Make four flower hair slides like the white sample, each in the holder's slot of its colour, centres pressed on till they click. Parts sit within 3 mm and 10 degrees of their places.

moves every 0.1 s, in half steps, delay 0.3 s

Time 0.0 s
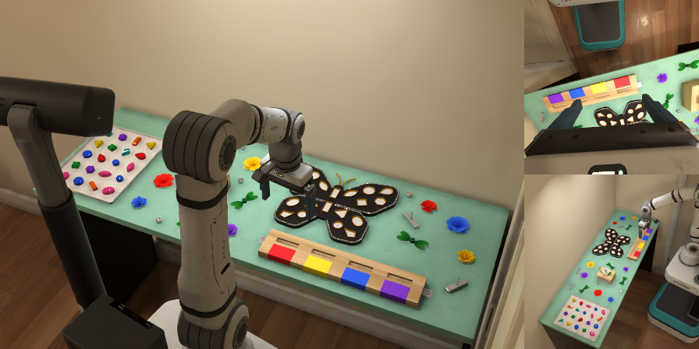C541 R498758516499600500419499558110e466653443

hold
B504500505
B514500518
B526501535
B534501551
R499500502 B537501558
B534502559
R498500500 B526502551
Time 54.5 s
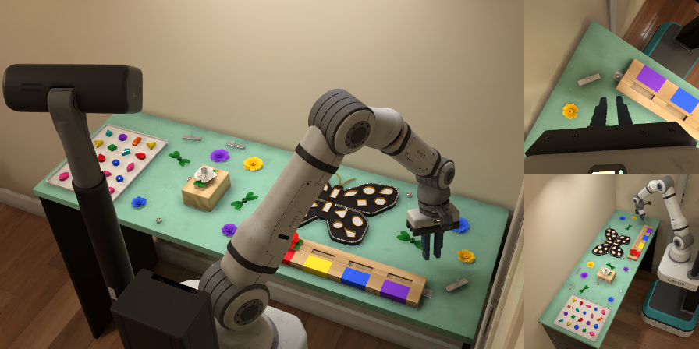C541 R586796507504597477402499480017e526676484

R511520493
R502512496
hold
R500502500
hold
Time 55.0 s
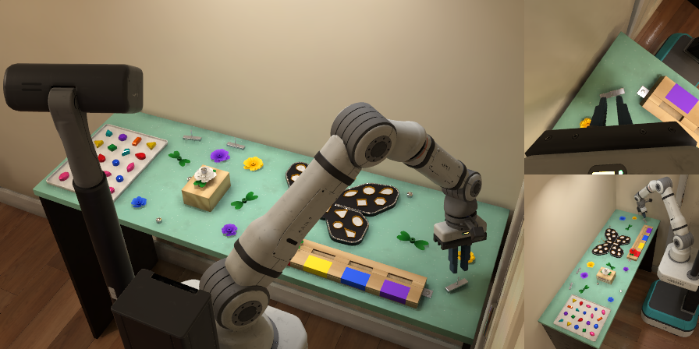C541 R599801502506597475403499475017e535683484

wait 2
R500510496
R501520492
R503526490
R503524492
R501518494
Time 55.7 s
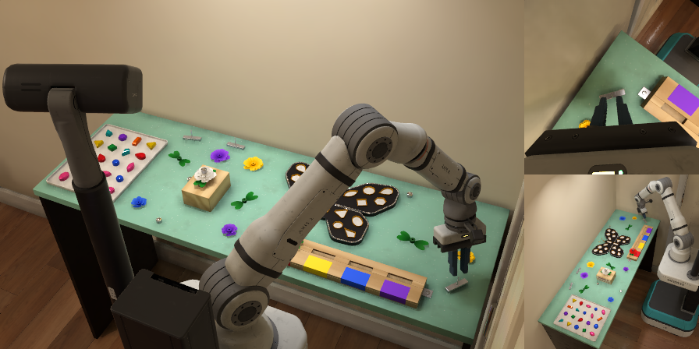C541 R599804501506597475403500475017e536684484

R500512496
hold
hold
R500500500500500498483
hold
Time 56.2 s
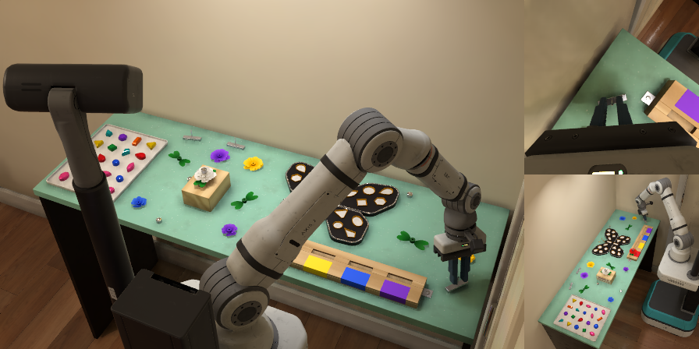C541 R600809499506597475403499475017e538686484

hold
hold
hold
hold
hold
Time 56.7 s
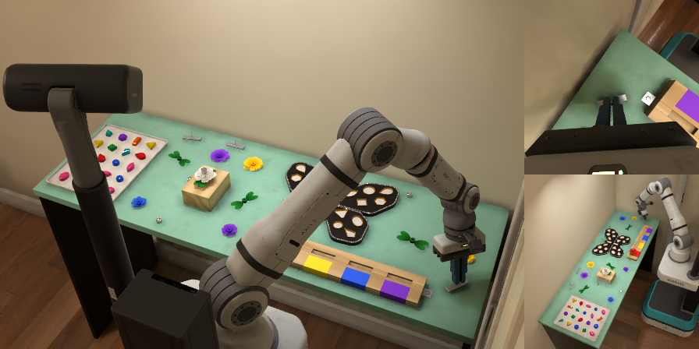C541 R600809499507596475403500475003e538686484

hold
R500482500
R494466503500502500500
R473448509502514500500
R447444516500526500500
R424454524500530500500
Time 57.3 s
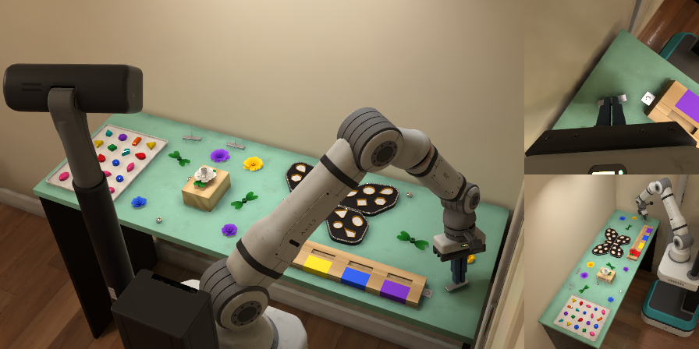C541 R600808499507596475403500475003e538685484

R407472530500532502500
R399488531500534502500
R395496533500534502500
R395498533500534502500
R395498533500534502500
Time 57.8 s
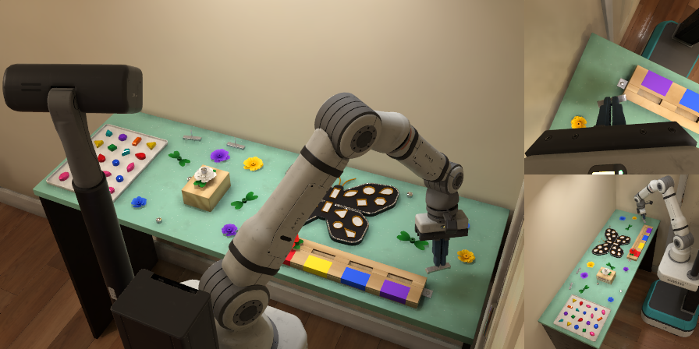C541 R585796504502597474400501495003e526676484

R395500533500534502500
R393500534500536500500
R393500534500536500500
R395500533502534502500
R395502533502530502500
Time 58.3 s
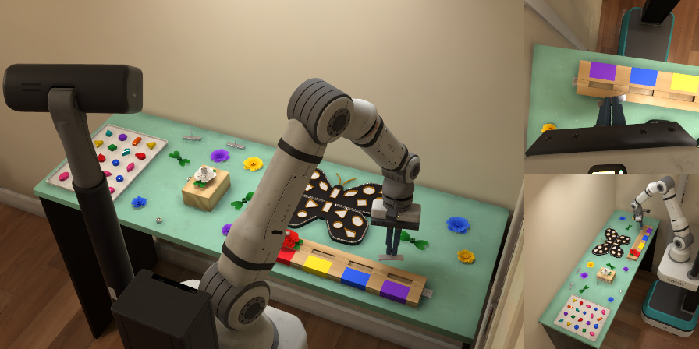C541 R557795512494597475403501526003e514670487

R397504533502528502500
R409510530500524502500
R428518524500518502500
R457526515500510502500
R481526506
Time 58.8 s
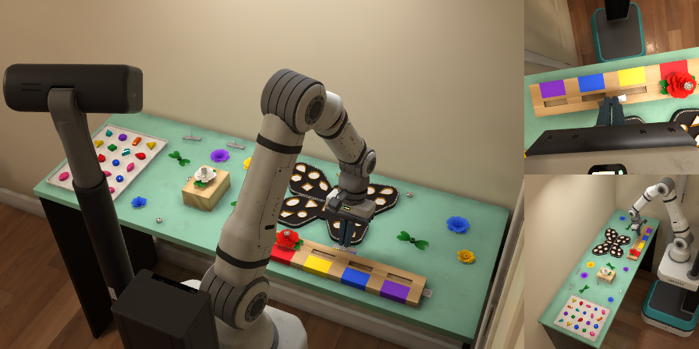C541 R530796521487597478415501553003e502666489

R494520501502502500500
R498514500
hold
hold
hold
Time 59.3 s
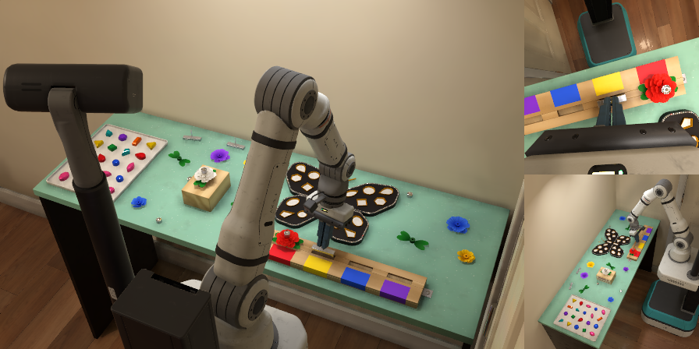C541 R519801524485597479420500560003e500667494

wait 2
R502500500
R502502502
R502504502500498500500
R500504500
hold
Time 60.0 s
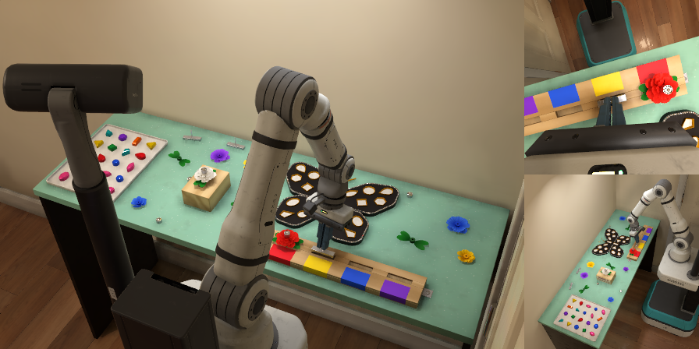C541 R519802524485597480420500560003e501667494

R500502500
R500504500
R500506500
R500508500
R500508500
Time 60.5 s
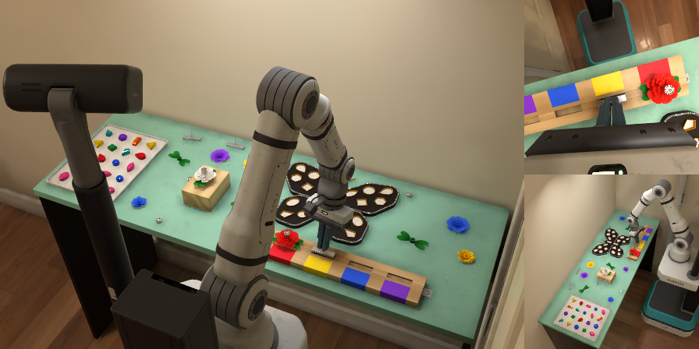C541 R519803524485597480419500559003e501668495

R500506500
hold
hold
R500500500500500500511
hold
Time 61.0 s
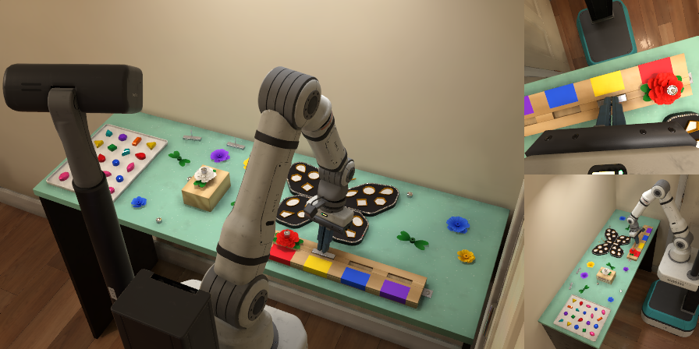C541 R519805524485597480420500559003e502669496

hold
hold
R500500500
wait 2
R500484500
R504468502
R529456505504500498500
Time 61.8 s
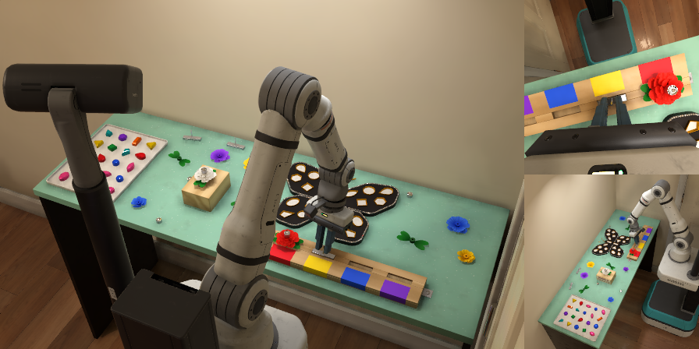C541 R520805524485597480420500559014e502669496

R558456512508500495500
R582472517509500493500
R597494522509500493506
R603510523509498493500
R605514523509498491500
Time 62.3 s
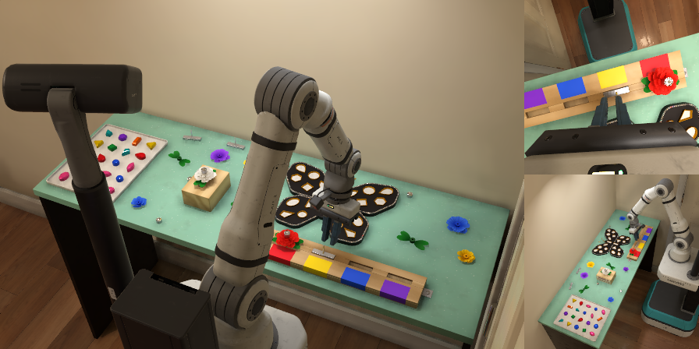C541 R525797526487597482419500559014e501666491

R605516521511498491500
R605516521511500491500
R603518523509500491500
R599520524509500491500
R585526519509498493500
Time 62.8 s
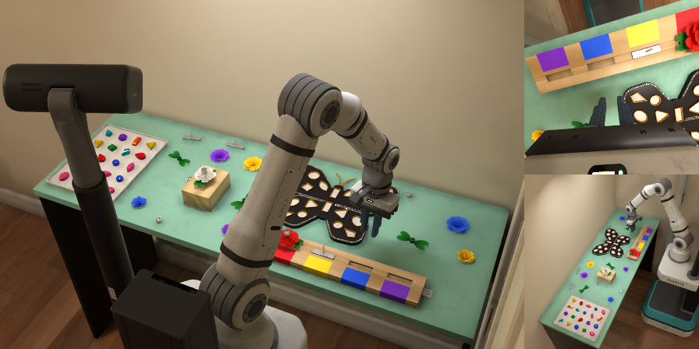C541 R552798532493599491419500558020e512671492

R568528513508498495500
R541528510504500496500
R519526506
R504518502502500498500
R500510500
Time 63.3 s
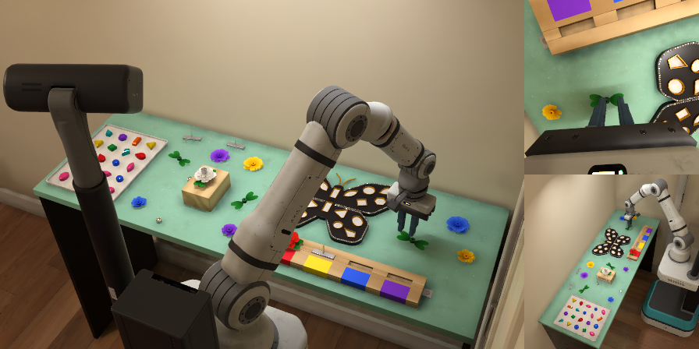C541 R575804537498600499418499558020e525681495

R500504500
R500502500
hold
hold
hold
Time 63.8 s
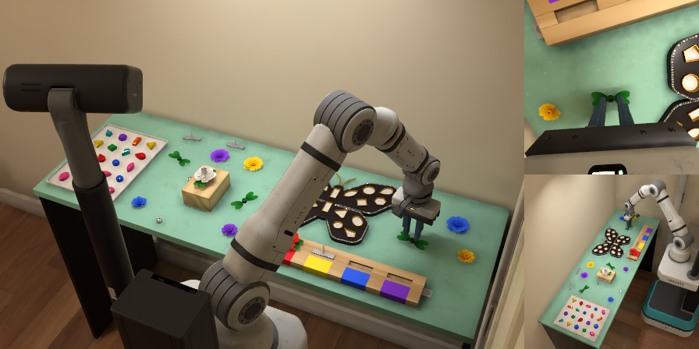C541 R578808538500600500419500558020e528684496

R504508502
R507516505
R506522503
R502522502
R500516500
R500510500
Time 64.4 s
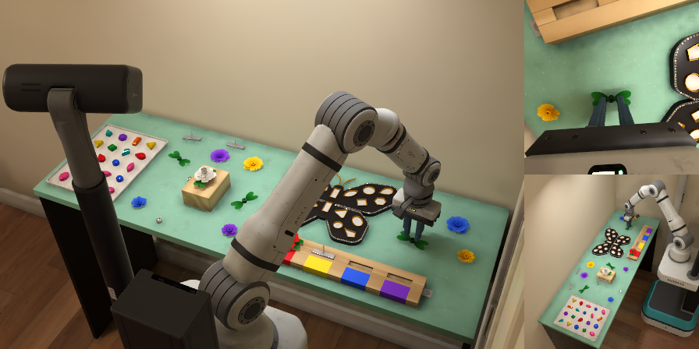C541 R579810538500600500419500558020e529685497

hold
R500502500
R500502500500500500487
hold
hold
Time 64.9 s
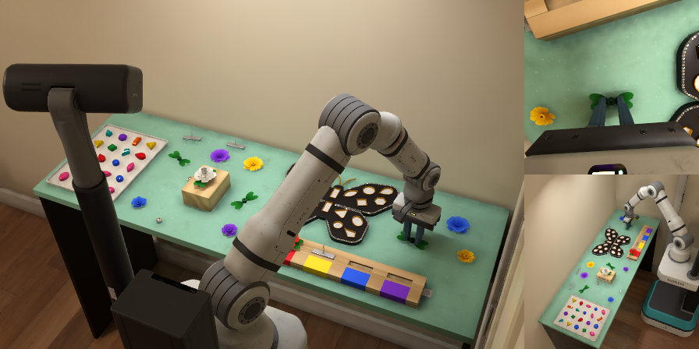C541 R579814538500600500419500558020e530687498

hold
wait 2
R498486498
R490470497500498500500
R463456492500494500500
R432450487500492500500
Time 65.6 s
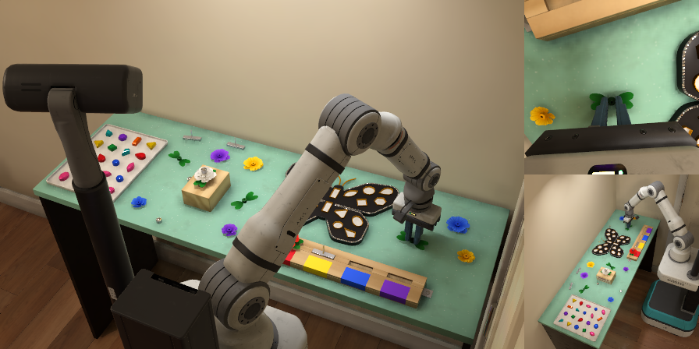C541 R579814538500600500419500558013e530687498

R411454481500490500500
R405464478500490500500
R401472478500490502500
R399474479500490502500
R399474479498490502500
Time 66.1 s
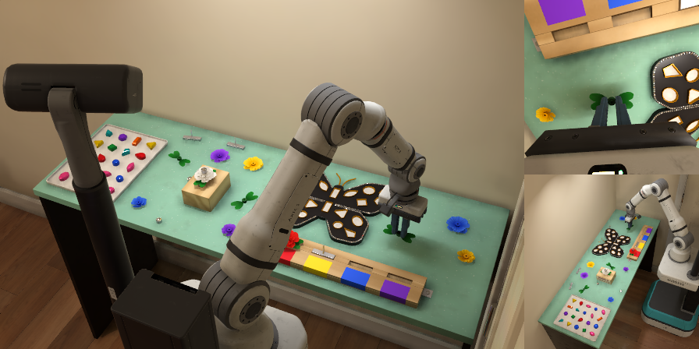C541 R567804536501600500416500554013e520677494

R399474479498490500500
R399476479500490500500
R401480478500492502500
R413490481500494502500
R430502485500494502500
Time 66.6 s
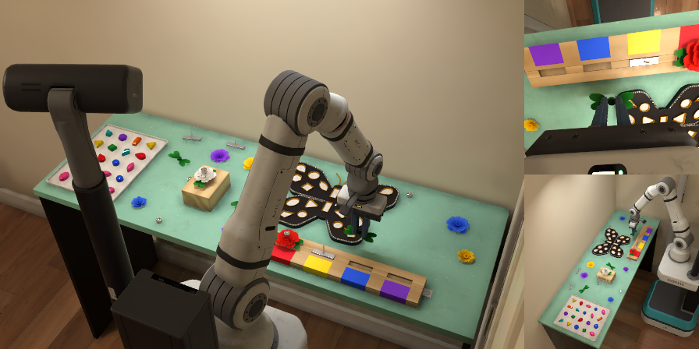C541 R541797530501600500411501546013e503665487

R457514491
R479520496500498502500
R496520498
R500512500
R500504500
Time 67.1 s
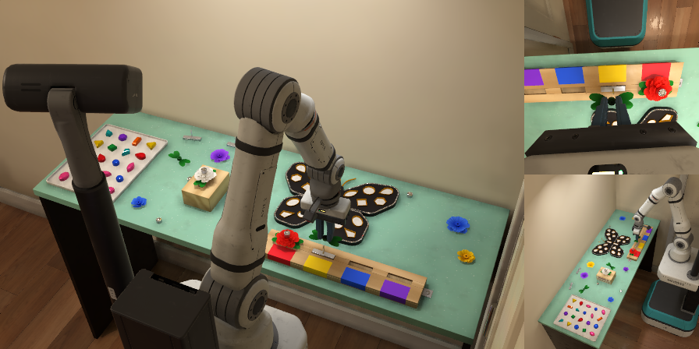C541 R521795525500600500409500541013e492660482

hold
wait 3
R500502500
R500506500
R500508498500498500500
R500508498
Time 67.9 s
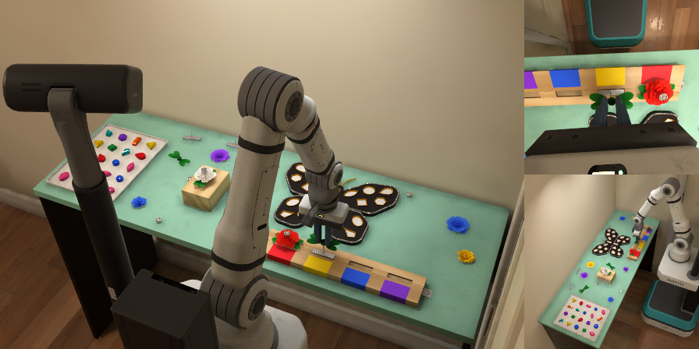C541 R520798525500600500408500540013e493661484

R500508500
R500508500
R500508500
R500510500
R500510500
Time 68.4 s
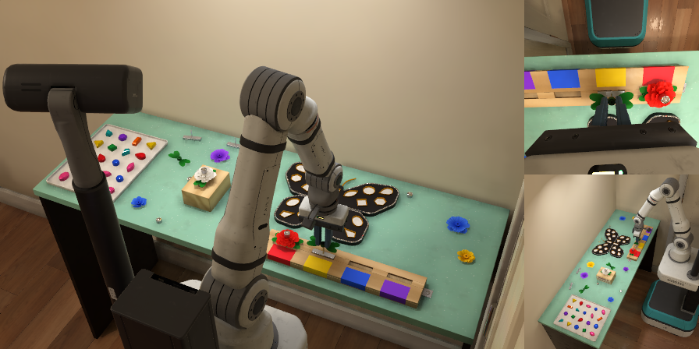C541 R520800525500600500408500539013e494662486

R500510500
R500510498
R500510500
R500510500
R500510500
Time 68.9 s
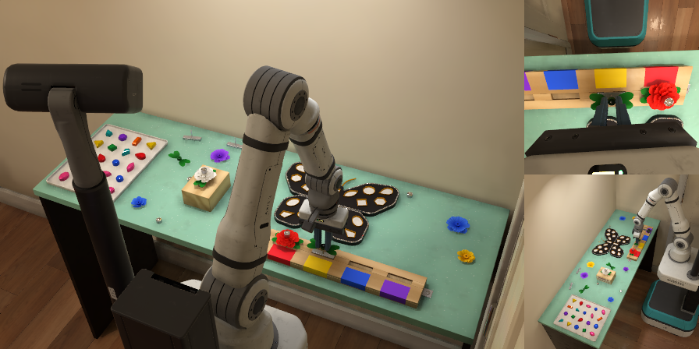C541 R520803525500600500408500539013e496663488

R500510500
R500510500
R500510500
R500510500
R500508500
